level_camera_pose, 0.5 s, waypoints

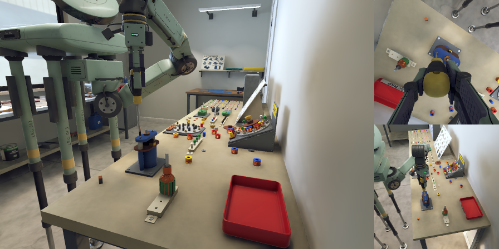R -145 36 611, 0 100 0, -22 0 98, 31. Base. Camera 331, 0 26 97, 100 -1 0
R464509403500600500478500598031 B500500500

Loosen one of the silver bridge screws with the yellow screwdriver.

R464509403500600500579500562022
